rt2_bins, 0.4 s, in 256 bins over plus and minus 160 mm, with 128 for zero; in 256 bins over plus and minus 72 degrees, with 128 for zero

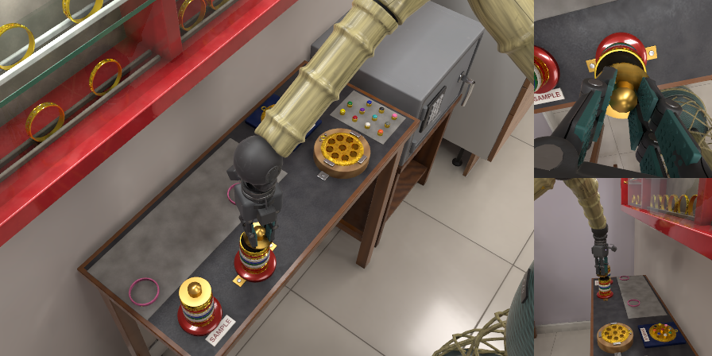R 709 10 152, 0 0 -100, -73 -68 0, 25. Base. Camera 479 608 1193, 20 -56 -80, -94 -34 0

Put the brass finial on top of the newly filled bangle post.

0 134 128 123 127 128 129 220 128 128 128
